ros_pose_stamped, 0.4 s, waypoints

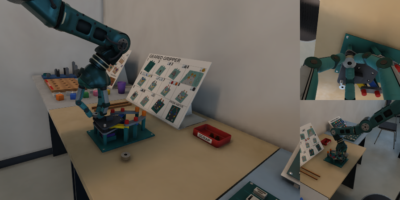R 485 96 85, 1 0 -100, 99 -14 1, 20, tips 0 -19 152, 15 9 151, -16 9 152. Base. Camera 333 -452 318, 53 79 -31, 84 -53 7
pose: {position: {x: 0.4854, y: 0.0965, z: 0.0854}, orientation: {x: 0.755, y: 0.656, z: 0.001, w: 0.003}}
gripper: {position: 0.0204}
thumb: {thumb_x: 0.0000, thumb_y: -0.0191, thumb_z: 0.1517}
index: {index_x: 0.0154, index_y: 0.0089, index_z: 0.1513}
middle: {middle_x: -0.0162, middle_y: 0.0093, middle_z: 0.1518}
base: {forward: 0.0000, left: 0.0000, turn_left: 0.000}

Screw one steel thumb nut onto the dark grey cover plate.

pose: {position: {x: 0.4845, y: 0.0961, z: 0.0860}, orientation: {x: 0.961, y: 0.277, z: 0.006, w: 0.003}}
gripper: {position: 0.0060}
thumb: {thumb_x: 0.0000, thumb_y: -0.0054, thumb_z: 0.1454}
index: {index_x: -0.0003, index_y: -0.0007, index_z: 0.1422}
middle: {middle_x: 0.0007, middle_y: -0.0021, middle_z: 0.1418}
base: {forward: 0.0001, left: 0.0000, turn_left: 0.000}
